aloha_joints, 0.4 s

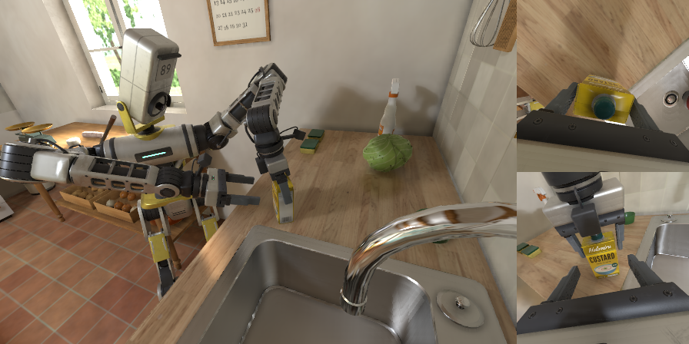R joints 116 2 -113 94 -42 -4 -20, 417 247 112, 17 94 -31, 98 -18 0, 87. L joints -28 136 32 101 -63 84 -68, 428 331 93, 4 20 -98, 98 -18 0, 86. Torso joints 306. Camera 913 117 462, -83 25 -50, 34 93 -9
[-0.481, 2.365, 0.561, 1.759, -1.093, 1.462, -1.191, 0.78, 2.029, 0.030, -1.979, 1.632, -0.738, -0.073, -0.349, 0.79, 0.306]

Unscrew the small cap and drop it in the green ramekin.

[-0.469, 2.315, 0.646, 1.581, -0.924, 1.601, -1.447, 0.78, 2.022, 0.023, -1.979, 1.623, -0.740, -0.072, -0.350, 0.79, 0.306]
